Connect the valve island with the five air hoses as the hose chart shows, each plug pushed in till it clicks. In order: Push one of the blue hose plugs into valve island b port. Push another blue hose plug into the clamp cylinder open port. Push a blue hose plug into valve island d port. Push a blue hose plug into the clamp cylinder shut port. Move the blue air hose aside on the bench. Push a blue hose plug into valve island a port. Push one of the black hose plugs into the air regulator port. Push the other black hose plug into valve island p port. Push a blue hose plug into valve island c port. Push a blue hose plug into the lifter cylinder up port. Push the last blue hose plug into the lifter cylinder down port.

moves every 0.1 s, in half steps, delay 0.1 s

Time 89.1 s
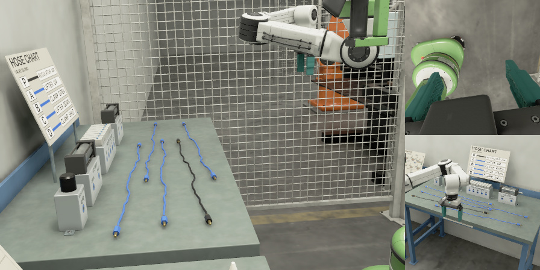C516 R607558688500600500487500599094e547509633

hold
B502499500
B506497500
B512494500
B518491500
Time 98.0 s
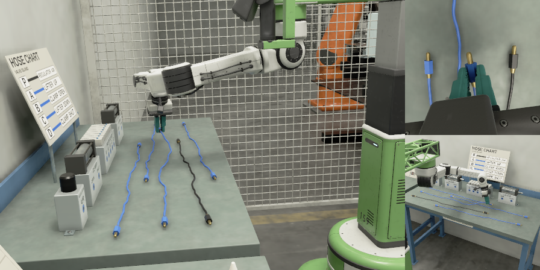C516 R452607669490596524593500537013e483542575

R478486449500462500500
R476494448499462502500
R476498448500462500500
R476500448500462500500e513490468
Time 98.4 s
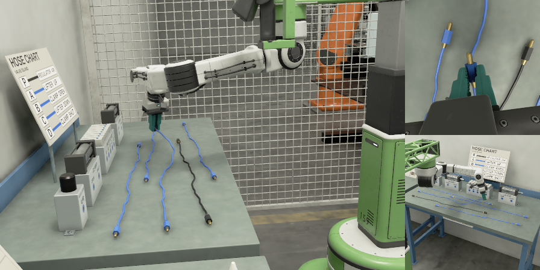C516 R447605658484597521579500562013e485541568

R478500449500462500500
R478498449500462500500
R478498449500460500500
R478500449498460499500
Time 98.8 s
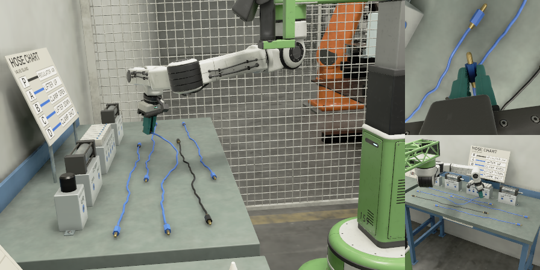C516 R442605646479596516558499581013e488539562

R478500449498462499500
R475498445499462502500e512492479
R476498444499462502500e512492477
R475502445500462500500e511492481
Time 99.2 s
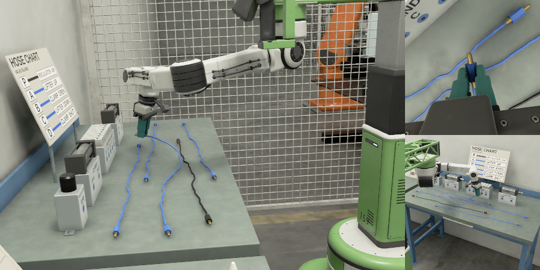C516 R437605635475596509532500595013e491538557

R471508445500462500500
R464518449500462500500
R459528455500464500500
R458538468499472502500
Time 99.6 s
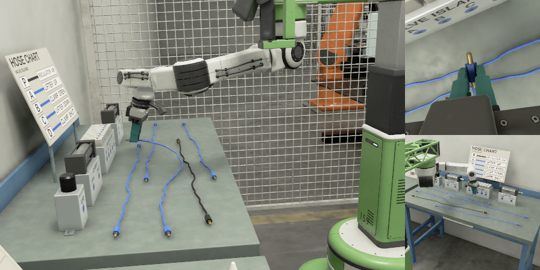C516 R431608624474597502505500600013e492540555

R462540482499482502500
R477528492500490500500
hold
R499500502
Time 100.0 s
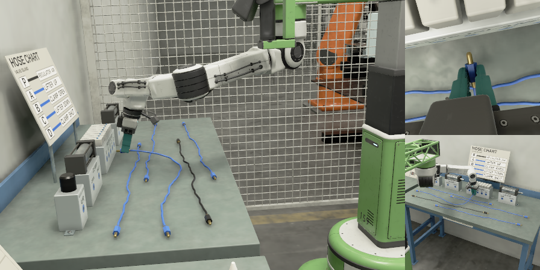C516 R424614620474597498493500600013e491544558

hold
hold
hold
R495498504
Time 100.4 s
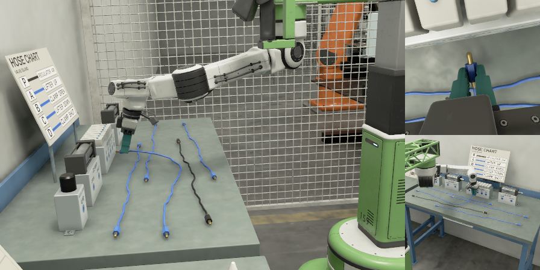C516 R424615620474596498493500600013e491544558

R492498507
R491500509500502500500
R489500508
R489498508
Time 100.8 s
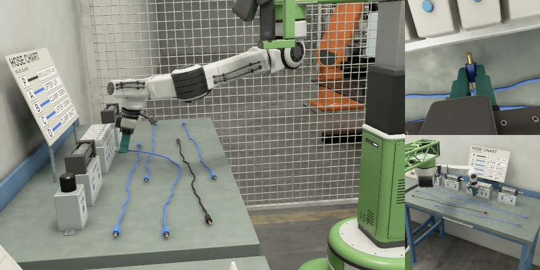C516 R423615621474597498494500600013e490544560

R489498503
R487498500499500502500e492490510
R484500500
R482498499
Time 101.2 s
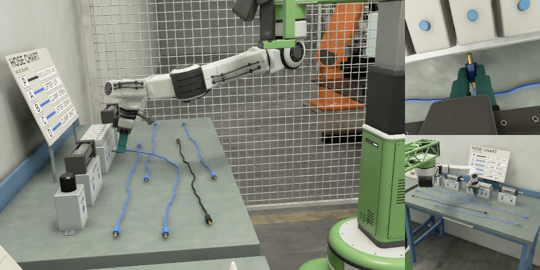C516 R420614622473596498494500600013e489543562

R482500499
R479500500
R478500499
R477500501
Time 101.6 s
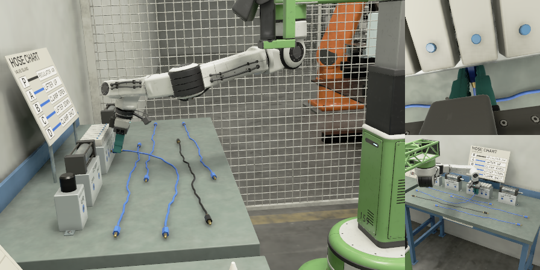C516 R417614622474597498493501600013e488543564

R473500499
R479500500
hold
R490500501
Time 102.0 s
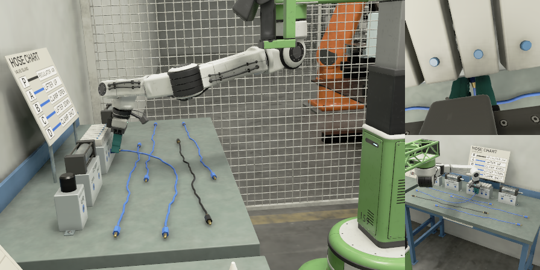C516 R415614622475597498493501600013e487543565

R497500501
R499500502
R502500501
hold
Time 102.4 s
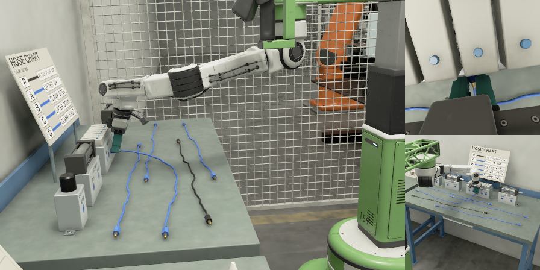C516 R415614622474596498493501600013e487544564

hold
R501500503500500500518
hold
hold
R502500501
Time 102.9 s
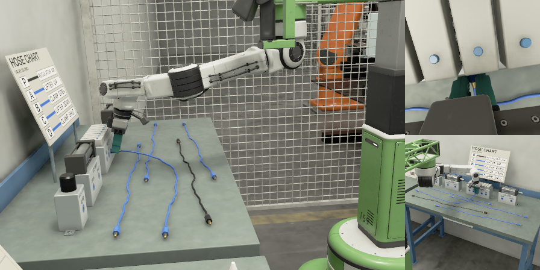C516 R415614622473596498493501600013e488544564

hold
hold
hold
hold
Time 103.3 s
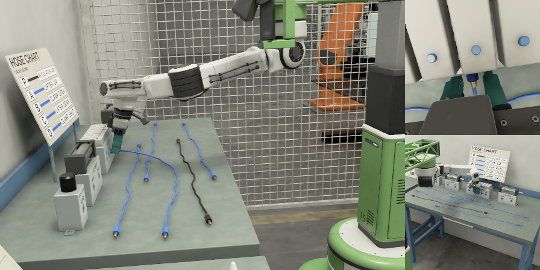C516 R416615622473596498493500600031e488544564

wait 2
R522470501
R543440496500496500500e511462467
R556430476500488500500e523456449
R559442450500478500500e535464437
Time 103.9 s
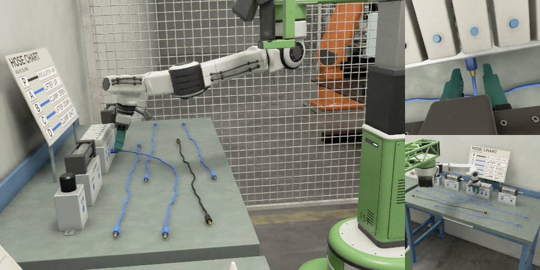C516 R421607621473596497491500600031e490538558

R550464420500472500500e542474432
R542486402501470498500e550486429
R536498392501470498500e555494432
R535500389501468498500e562500433
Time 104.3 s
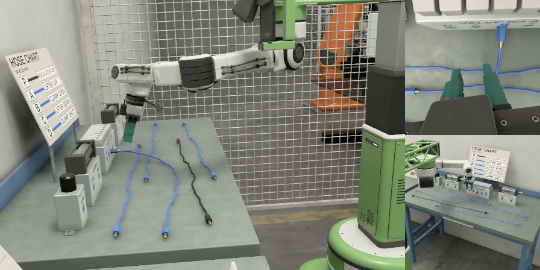C516 R432600604474596493472500596031e501534543

R535504389501466498500e566518438
R534504391498464499500e567532443
R534504391498464499500e564520450
R534504391500464500500e563512455
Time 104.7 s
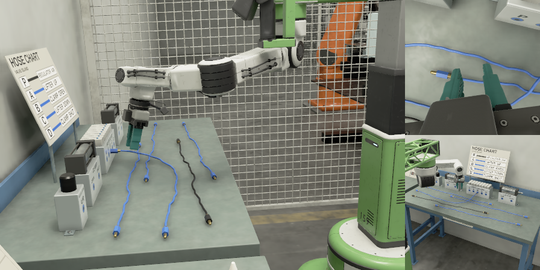C516 R440601581477596487449500586031e515539531

R534500391500464500500e568528460
R533502393500462500500
R536504392499462497500
R536504392499462497500
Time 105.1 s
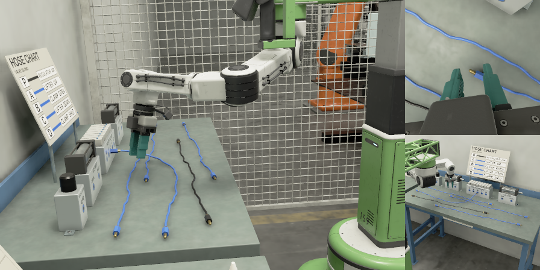C516 R447602558481596482428499569031e529543524

R535502394500464500500e557500474
R533502393500464500500e554496477
R536502392500464500500e549496481
R535502394500464500500e547502485
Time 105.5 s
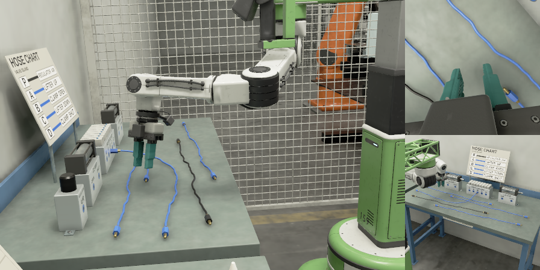C516 R455603536488597478412500547031e541543519

R535502394500464500500e543502487
R535504394498466499500e538498489
R536502392498468499500e533496490
R535502394500468500500e529498493
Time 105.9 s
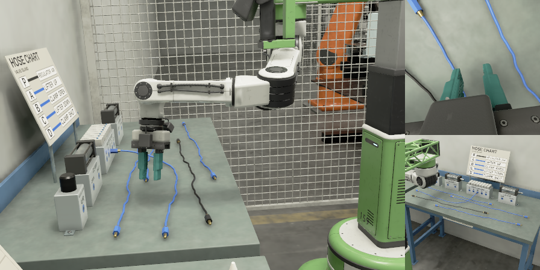C516 R463603513494597475403500523031e549543517

R533514397500470500500e523504496
R532528404500472500500e514510499
R526540419500476500500
R519540440497482501500
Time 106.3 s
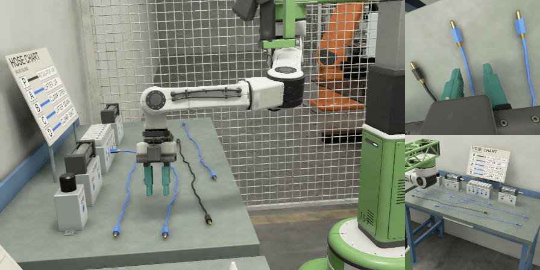C516 R471608492500597475400500501031e553545517

R510526469
R503510490
R500500500500500500500
hold
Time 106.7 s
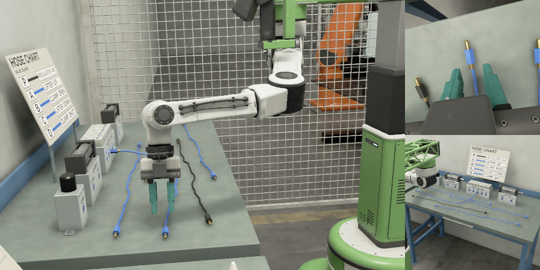C516 R473612486501597474400500496031e553547517

R500498500
R500506496
R504522489
R506536485500498500500
